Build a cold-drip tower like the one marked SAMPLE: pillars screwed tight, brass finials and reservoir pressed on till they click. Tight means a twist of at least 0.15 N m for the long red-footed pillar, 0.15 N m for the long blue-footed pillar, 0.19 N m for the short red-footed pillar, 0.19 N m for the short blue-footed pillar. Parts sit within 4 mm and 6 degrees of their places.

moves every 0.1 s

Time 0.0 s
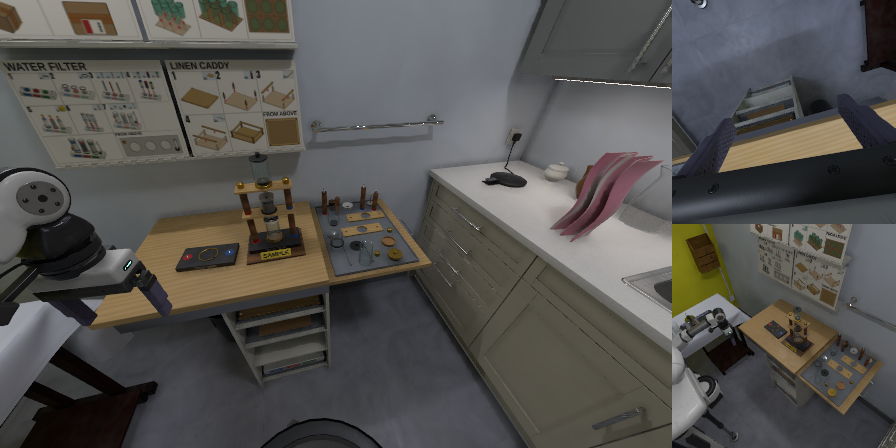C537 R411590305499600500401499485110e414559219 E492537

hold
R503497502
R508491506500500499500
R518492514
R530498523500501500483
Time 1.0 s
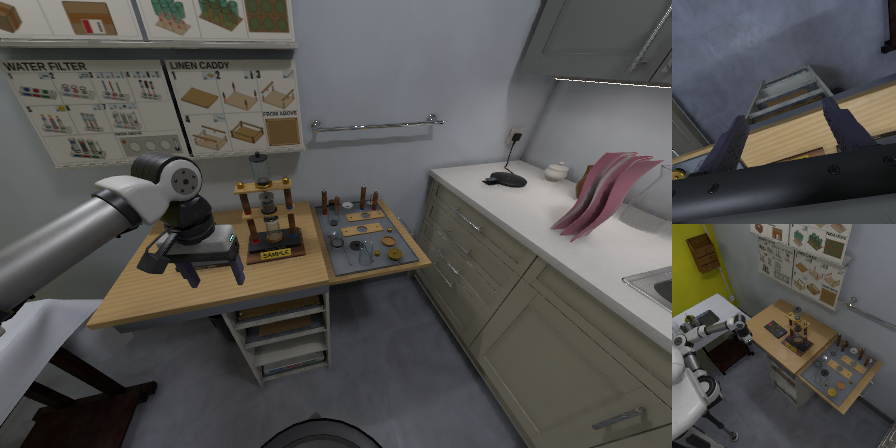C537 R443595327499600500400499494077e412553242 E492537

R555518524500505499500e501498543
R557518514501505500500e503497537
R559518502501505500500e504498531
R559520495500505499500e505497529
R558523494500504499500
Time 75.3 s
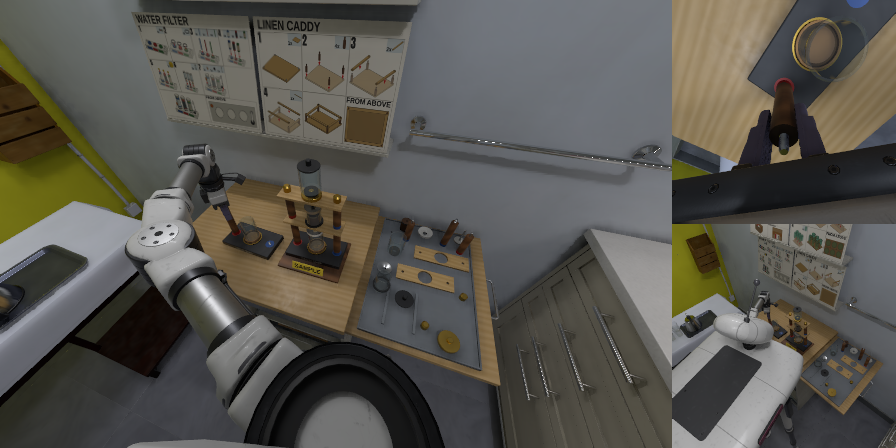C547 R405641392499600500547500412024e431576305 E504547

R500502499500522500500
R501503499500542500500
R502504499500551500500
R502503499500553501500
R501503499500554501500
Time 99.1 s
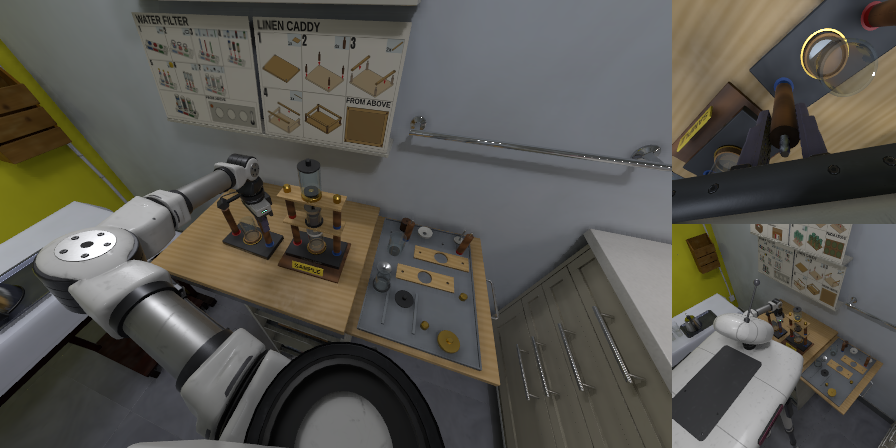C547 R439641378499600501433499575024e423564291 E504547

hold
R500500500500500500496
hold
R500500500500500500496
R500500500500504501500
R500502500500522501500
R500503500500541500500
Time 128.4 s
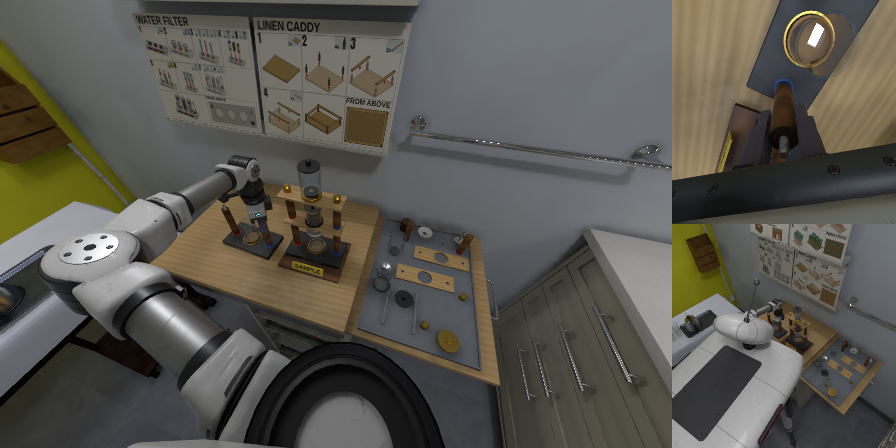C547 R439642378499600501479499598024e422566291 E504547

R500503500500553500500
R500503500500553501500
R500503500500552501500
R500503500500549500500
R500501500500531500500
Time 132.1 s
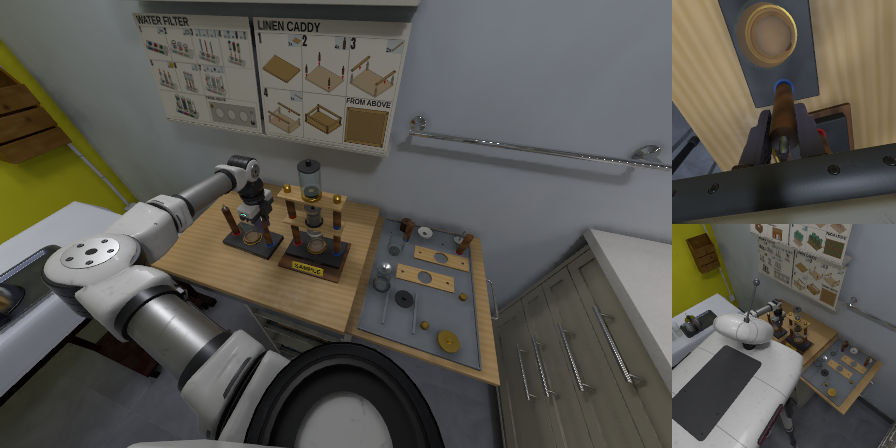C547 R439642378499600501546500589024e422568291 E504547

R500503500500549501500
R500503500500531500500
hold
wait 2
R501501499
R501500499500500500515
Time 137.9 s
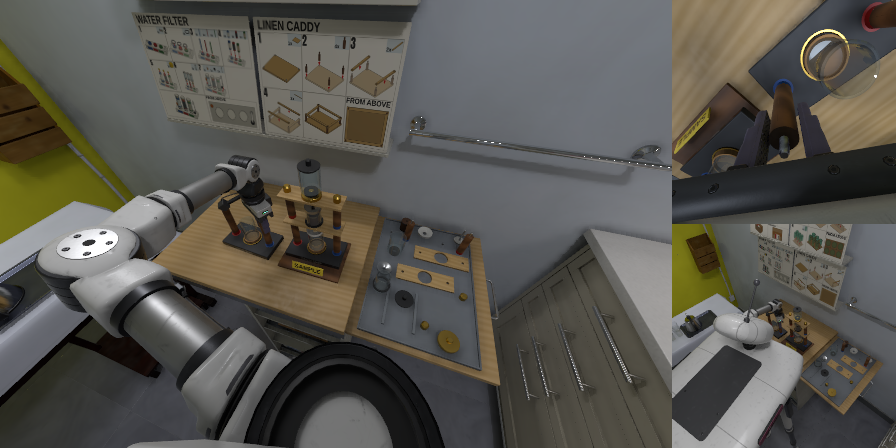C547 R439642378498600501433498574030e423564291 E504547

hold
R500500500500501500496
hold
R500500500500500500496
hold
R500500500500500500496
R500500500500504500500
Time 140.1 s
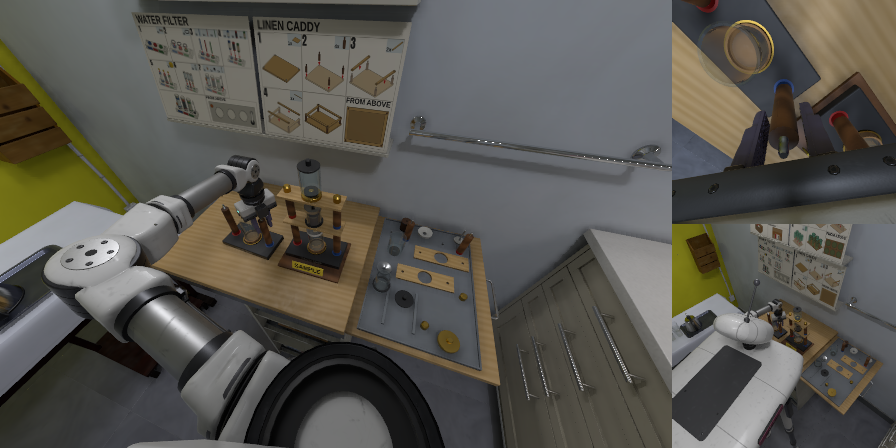C547 R439642378499600501573500568034e422568290 E504547

R500500499500459500500e500500500
R500500499500450500500
R500500500500448500500
R500500501500447500500
R500500500500447500500
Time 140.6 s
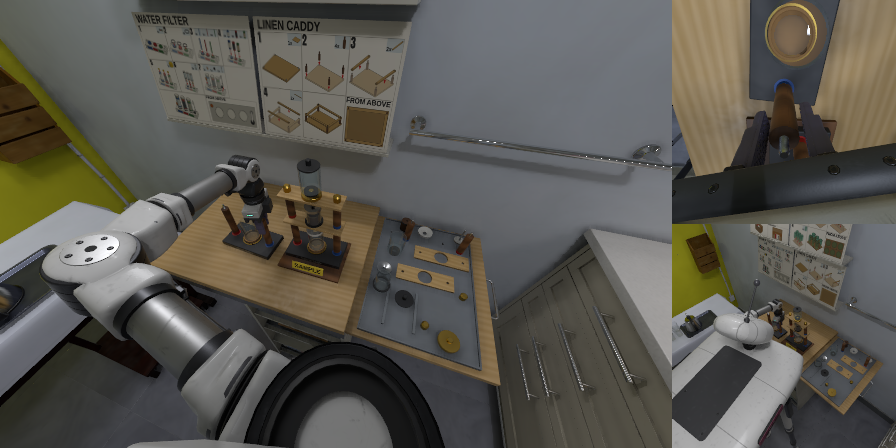C547 R439642378499600500493500600034e422566291 E504547

R500500500501448500500
R500500500501451500496
R500500500500469500500
hold
R500500500
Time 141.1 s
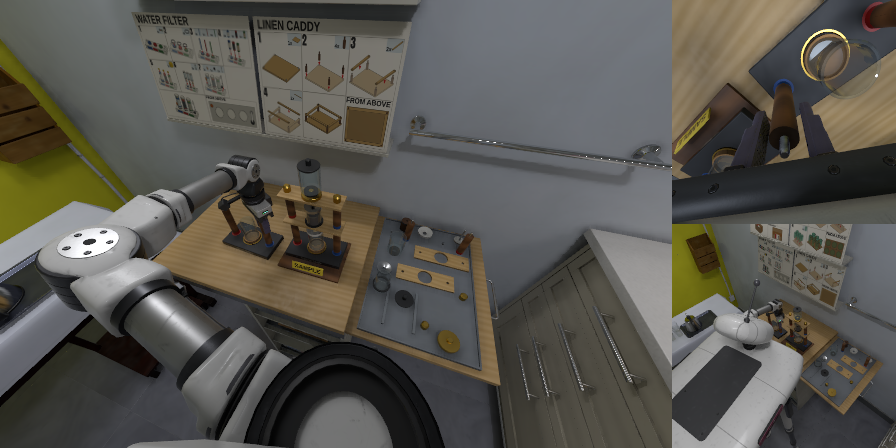C547 R439642378498600500433499574030e423564291 E504547

R500500500500500500496
hold
R500500500500500500496
hold
R500500500500500500496
hold
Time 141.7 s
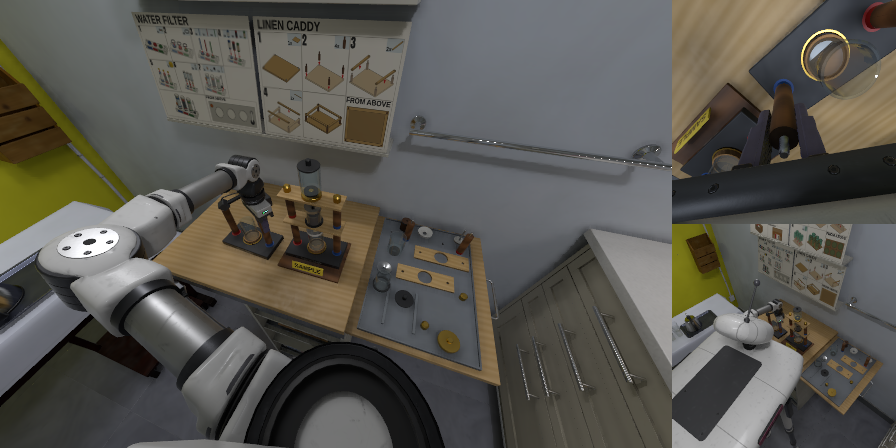C547 R439642378498600500433499574024e423564291 E504547

R500500500500504500496
R500501500500522500500
R500503500500542500500
R500503500500551500500
R500503500500552500500
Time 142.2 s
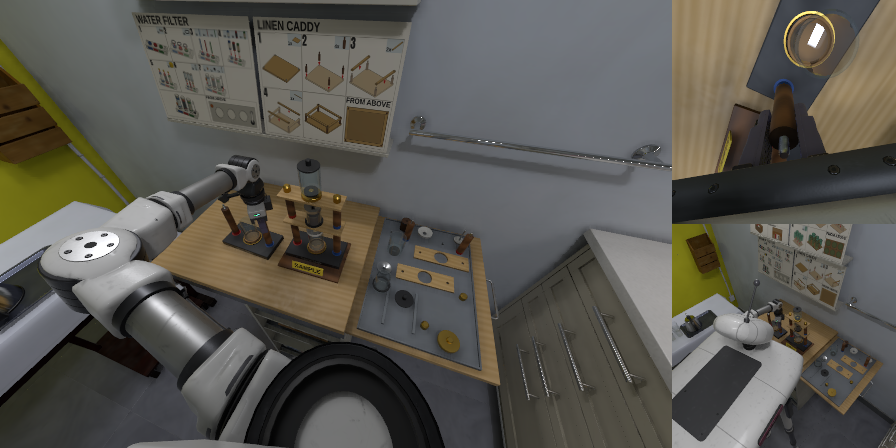C547 R439642378499600500479499598024e423566291 E504547

R500503500500552500500
R500503500500553500500
R500503500500553500500
R500503500500549500500
R500503500500531500500
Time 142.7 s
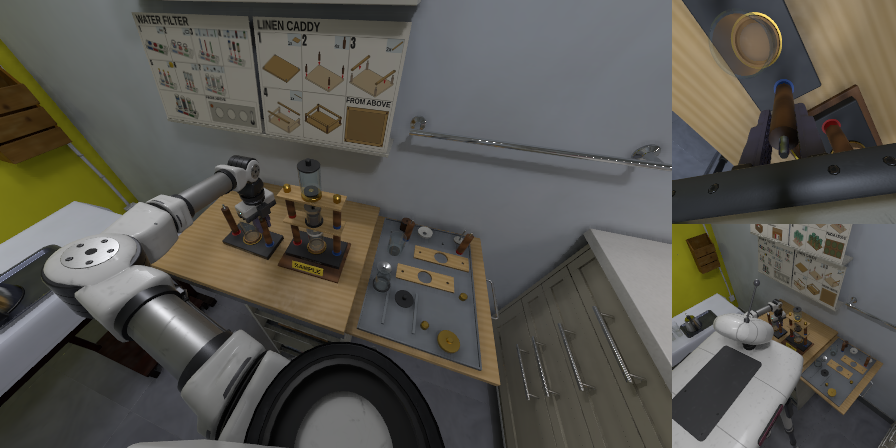C547 R439642378499600501568500574024e422568291 E504547

hold
R500503500500502500500
hold
hold
R500501500
R500500500500500500514
R500500500500500500510
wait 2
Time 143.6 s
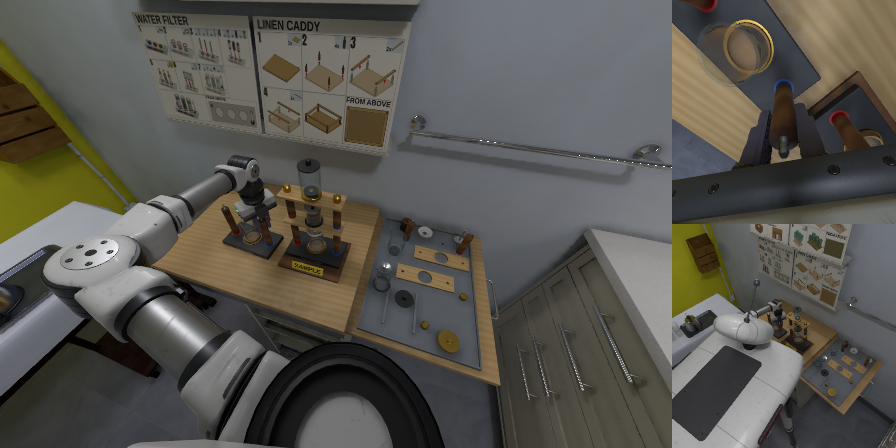C547 R439642378499600501575500566024e422568290 E504547

hold
hold
R500500500500496500500
R500500500500478500500
R500500500500459500500e500500500
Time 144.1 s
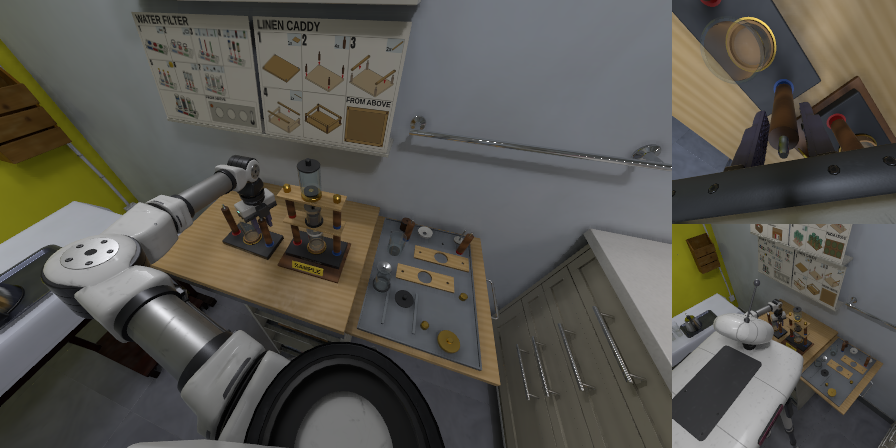C547 R439642378499600501570500571034e422568290 E504547

R500500500500450500500
R500500499500448500500
R500500500500447500500
R500500500500447500500
R500500500501448500500
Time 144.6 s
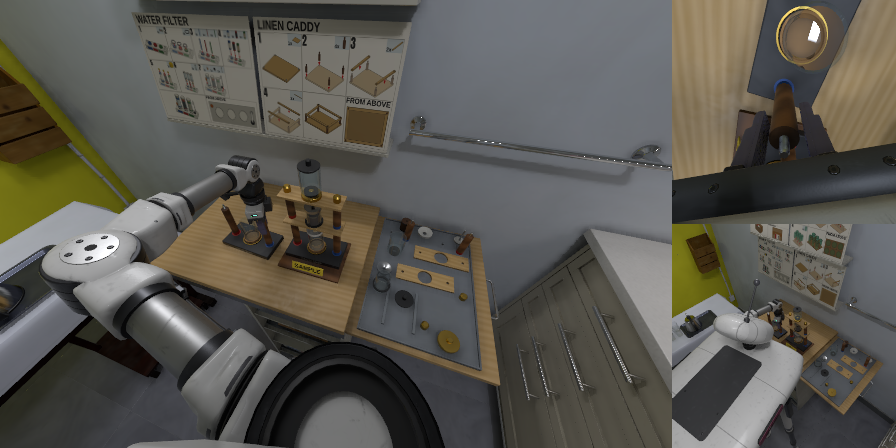C547 R439642378499600500474499596034e423566291 E504547

R500500500501452500496
R500500500500470500500
R500499501500489500500
R500500500500498500496
hold
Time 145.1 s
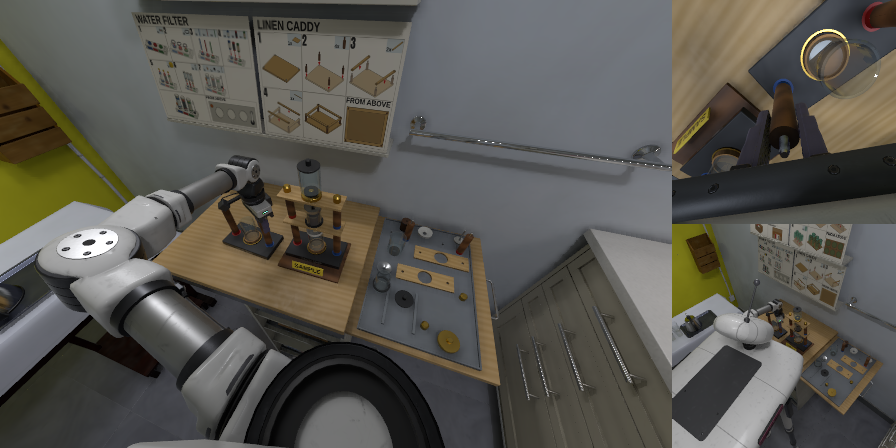C547 R439642378498600501433498574026e423564291 E504547

R500500500500501500496
hold
R500500500500500500496
hold
R500500500500500500496
R500500500500504500500
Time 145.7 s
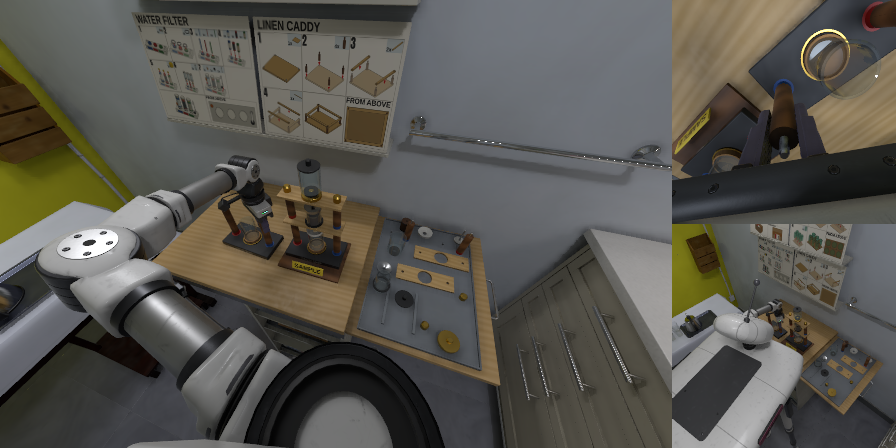C547 R439642378499600500434499575024e423564291 E504547

R500502500500522500500
R500503500500541500500
R500503500500551500500
R500503500500553501500
R500503500500553501500
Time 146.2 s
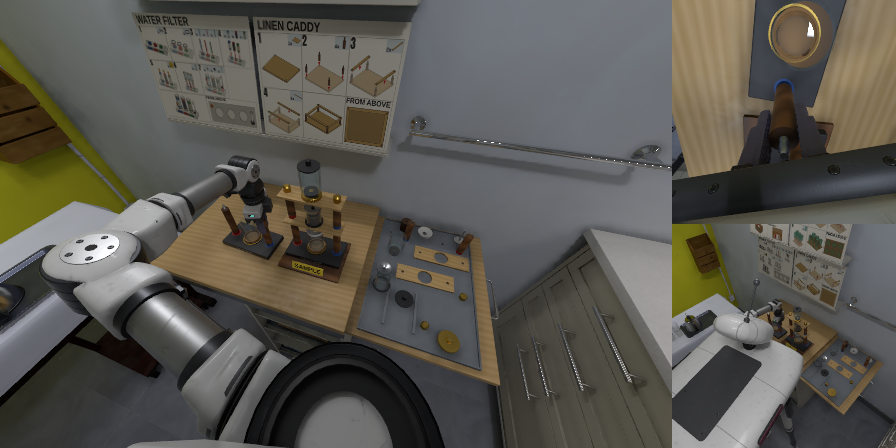C547 R439642378499600500507500600025e422566291 E504547

R500503500500554500500
R500502500500554500500
R499502500500550500500
R500502500500532500500
hold
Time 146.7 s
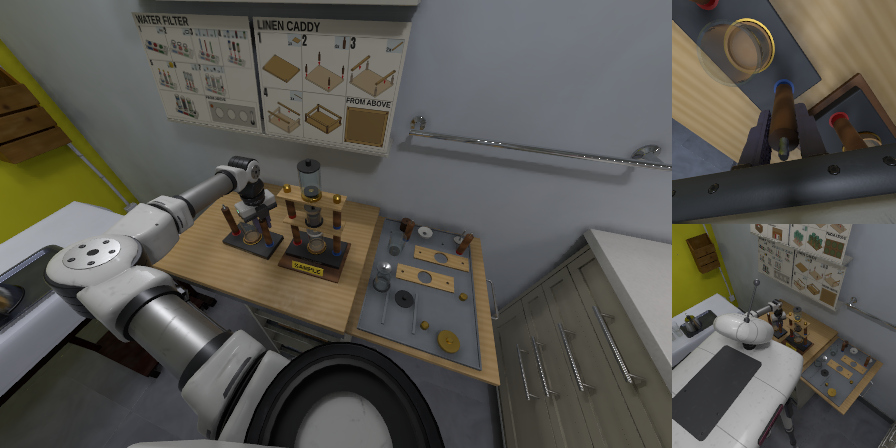C547 R439643378499600500574501567025e422569291 E504547

hold
R500501500500501500500
hold
R500501500500501500515
hold
R500501500500500500500
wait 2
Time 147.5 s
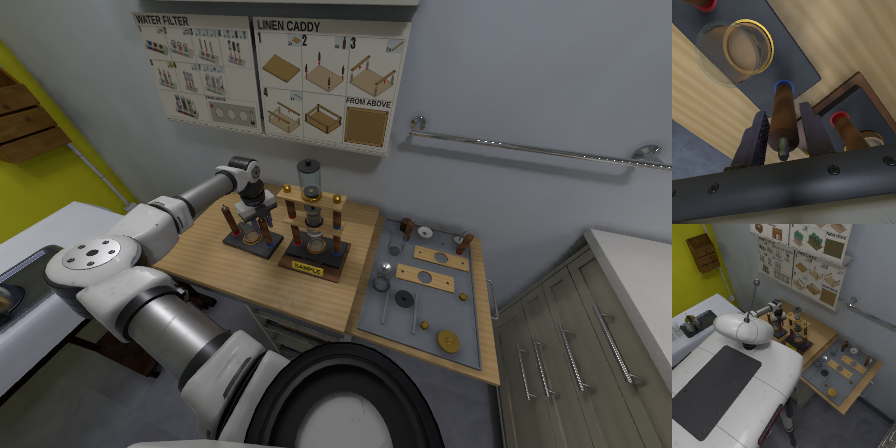C547 R439643378499600501575501566039e422569291 E504547

hold
R500499500
R500492500
R500484500
R500473500
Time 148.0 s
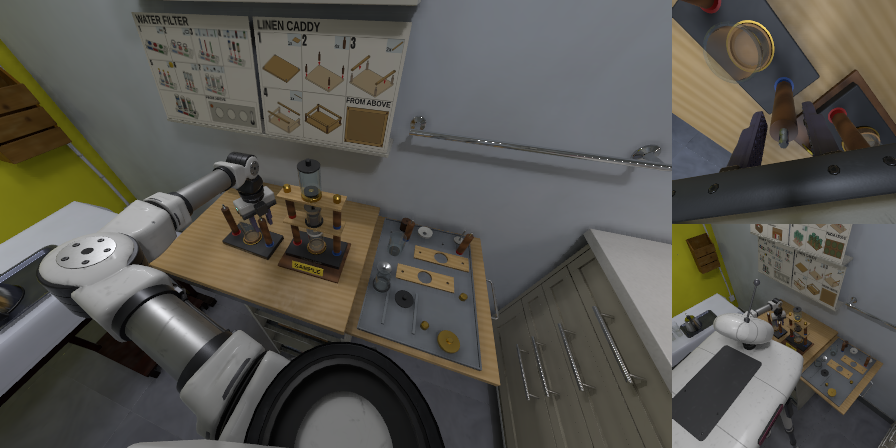C547 R439640378499600500575501566039e422567290 E504547

R501462501
R504449502501501500500
R508439505501502500518e507474502
R514435509501503500500e511474507
R520437511501503501534
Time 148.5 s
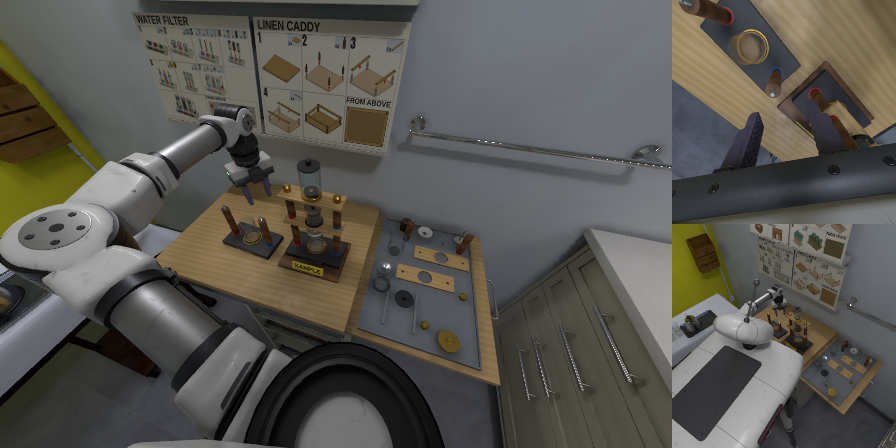C547 R444608381499600503577500564055e425554290 E504547

R525440512501504501500
R530442512501504501512
R536445512501505502500
R542449510502505502500
R549457506502506502500e522483515
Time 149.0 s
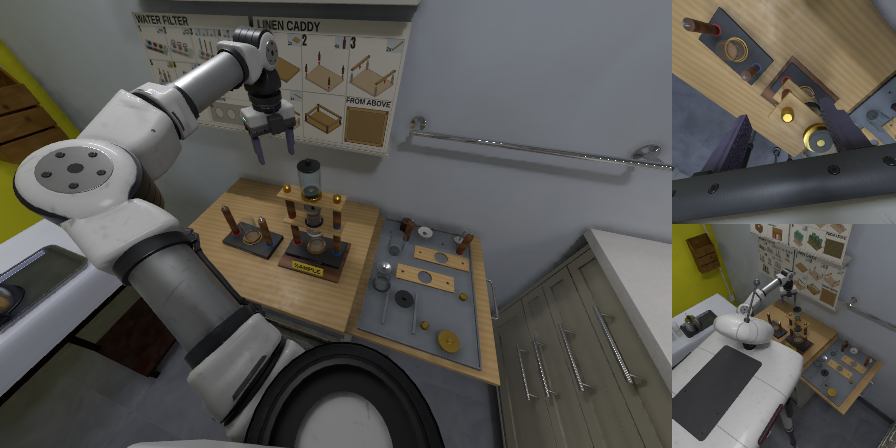C547 R463578386496600506582500557074e437539298 E504547

R555465502502506501500e519493517
R560476498503506501500e518494516
R564487494503507502500
R565499491503507502500e517497515
R564510490502507501500e515510520
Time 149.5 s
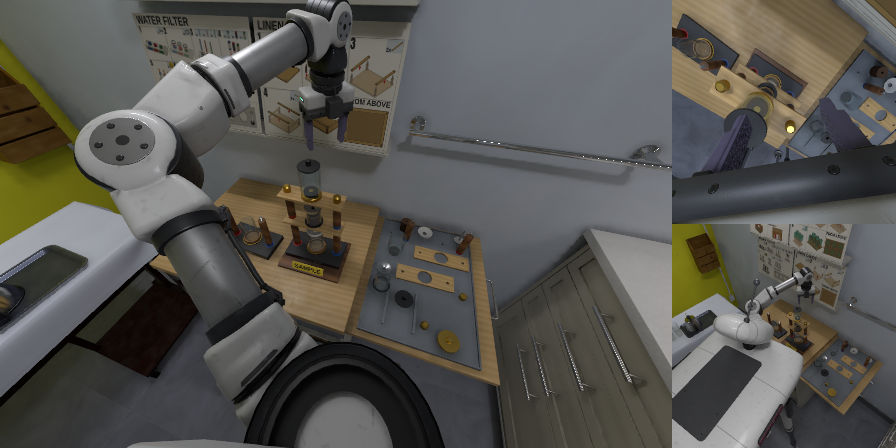C547 R497570384494599512589500546074e447536307 E504547

R562520490503507501500e515512521
R560527490503507501500
R557532491503508501500
R554538492503508501500
R552542495503508501500
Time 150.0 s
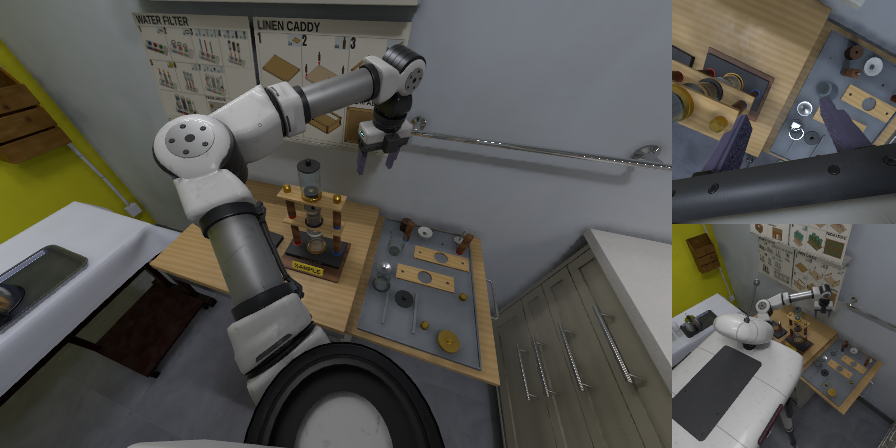C547 R529587379493598518594501533074e457541317 E504547

R551544498503508501500
R550545500504507500500
R549545503504507500500
R549544508504508500500
R550543513504507500500
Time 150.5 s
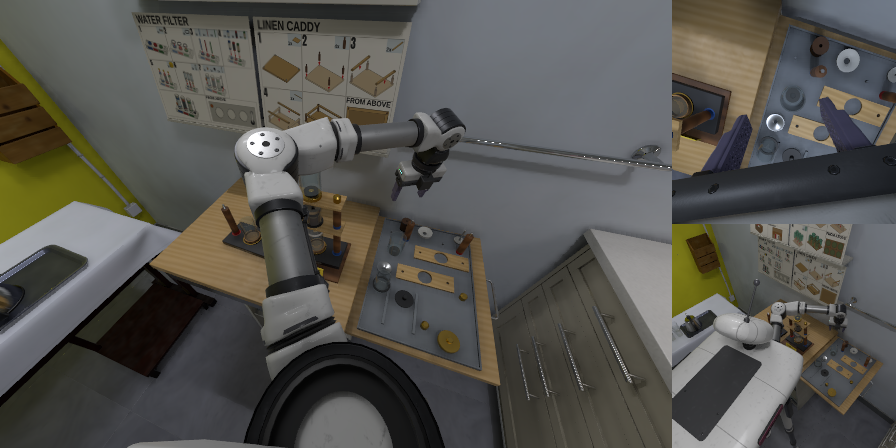C547 R556611381495597526598500519074e474550329 E504547

R550542517504507500500
R549541521503507500500
R547541525503506500500
R544543527504506500500
R538549525504506500500
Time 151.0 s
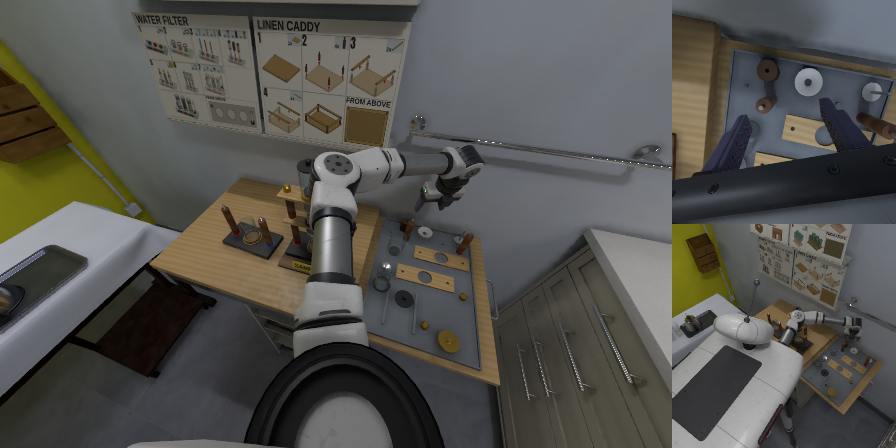C547 R582635393497595531600500507074e499565337 E504547

R531554522503505500500
R521556517503504500500
R512553512503503499500
R505542507
R501529503
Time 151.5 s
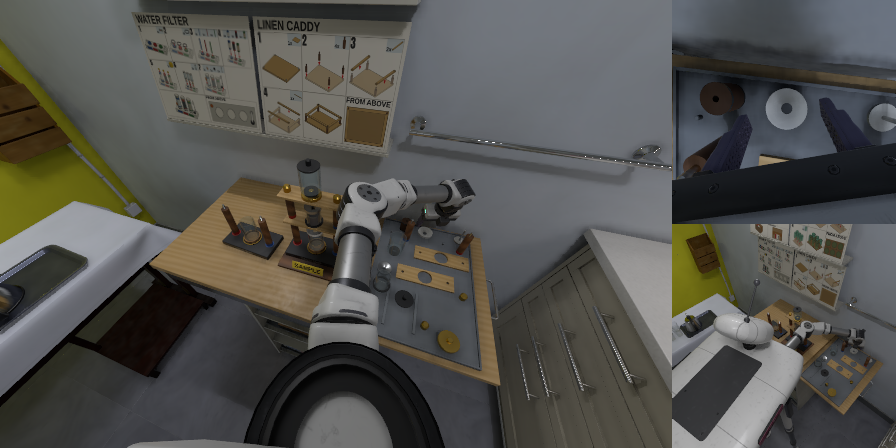C547 R591661399500594534600500502074e514582337 E504547

R499515501500500500500
R499505501
hold
hold
R500509501
R500518502
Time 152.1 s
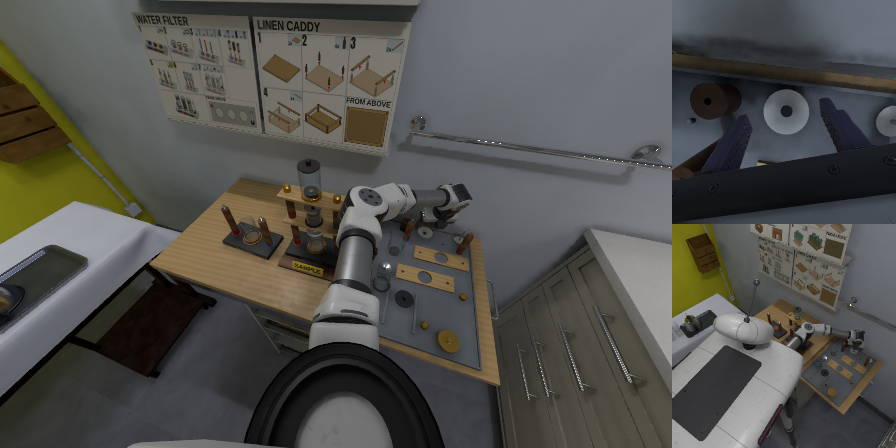C547 R591665399500594534600500502074e515585337 E504547

R500521501
R501517500
R500510500
R500503500500500500496
hold
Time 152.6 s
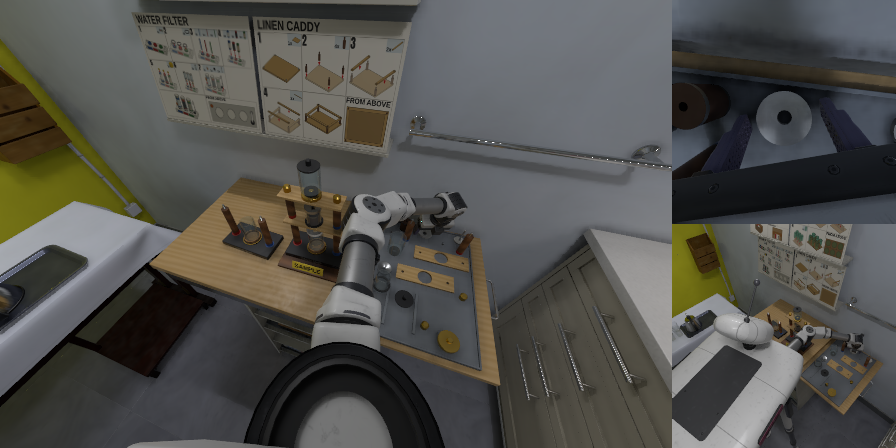C547 R591672399499594534600500502074e517589336 E504547

R500500500
hold
R500500500500500500496
hold
R500500500500500500496
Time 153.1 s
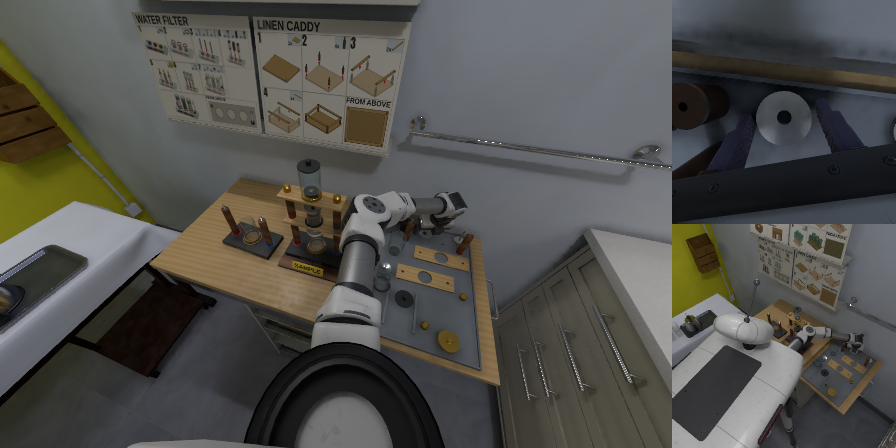C547 R591672399499594534600500502066e517589336 E504547

hold
R500500500500500500496
hold
R500500500500500500496
hold
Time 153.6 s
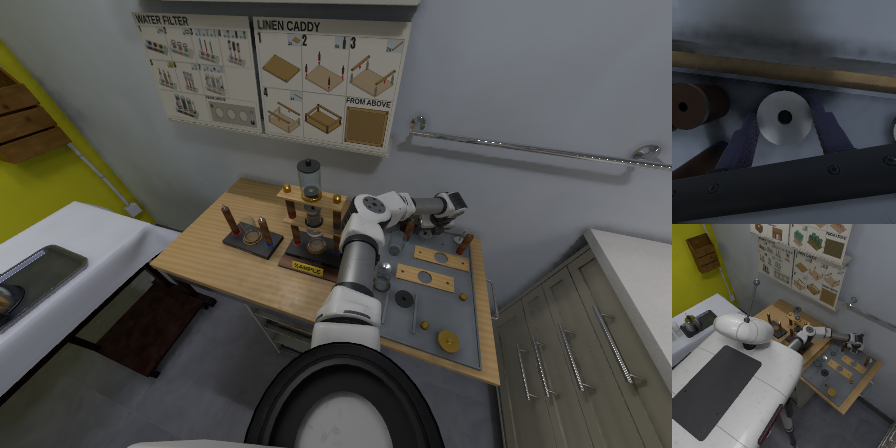C547 R591672399499594534600500502055e517589336 E504547

R500500500500500500496
hold
R499500500500500500496
hold
R500500500
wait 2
R500490500
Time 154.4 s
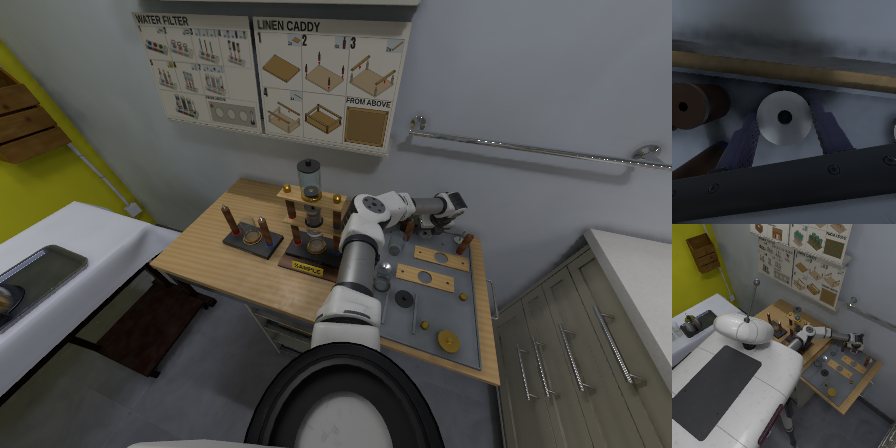C547 R591672399499594534600500502054e517589336 E504547

R499478500
R498462499
R495450496500499500500
R487442491500496500500
R479442485500494500500
